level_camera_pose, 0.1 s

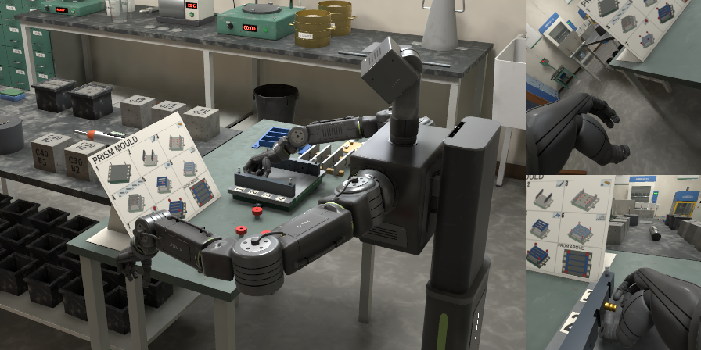R -39 961 2093, -34 78 -52, -84 0 55, 11, tips 14 23 90, 14 56 91, 5 37 62, -9 34 56, -18 33 50. L -296 918 1456, 0 100 0, 72 0 -69, 34, tips 13 -16 104, 20 -62 105, 6 -63 106, -9 -34 55, -18 -33 50. Base. Camera 1815, 0 41 91, 100 1 0
R490740773466578448416500555011t500500500i500500500m500500500r500500500l500500500 L426729614500600500572500431034t500500500i500500500m500500500r500500500l500500500 B500500500

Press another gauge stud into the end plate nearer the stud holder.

R491736773466579449416499554011t500499500m500500499r500500499l501500499
